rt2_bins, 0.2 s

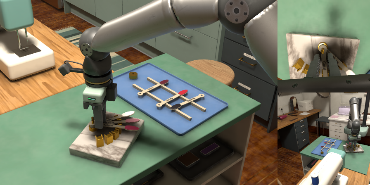R 628 181 854, 0 0 -100, 65 -76 0, 18. Camera -51 598 1451, 66 -53 -54, -62 -78 1

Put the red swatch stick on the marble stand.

0 128 128 130 128 128 128 197
